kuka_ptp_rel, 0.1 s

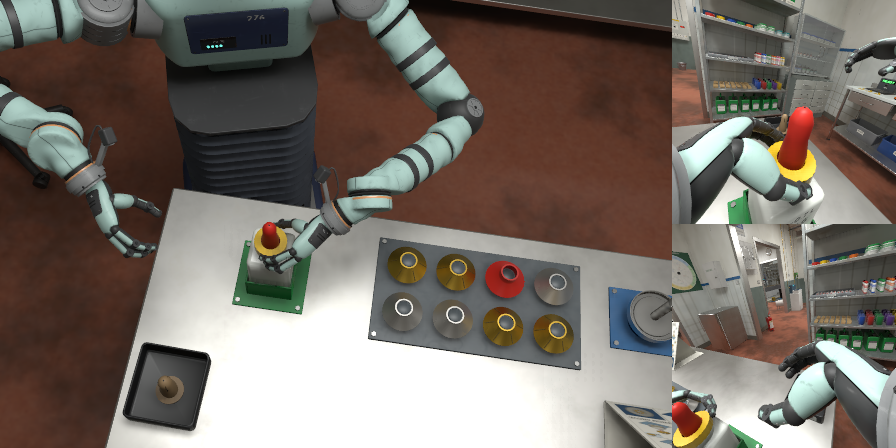R joints 85 96 -73 130 72 -30 117, 495 -178 1093, 16 78 -60, 98 -20 0, 48, tips 12 9 104, 18 69 105, 3 70 105. L joints 53 47 -40 106 98 -52 60, 491 14 973, -33 -74 -58, -91 40 1, 54, tips 14 -6 105, 18 -72 105, 3 -73 105. Torso joints 224. Camera 1024 -19 2186, -41 12 -90, 15 99 5

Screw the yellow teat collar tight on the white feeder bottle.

R: GRIP(48.5)
L: PTP_REL {A1 2.59, A2 -2.97, A3 0.44, A4 -7.23, A5 9.97, A6 -8.97, A7 -8.12}
L: GRIP(39.2)
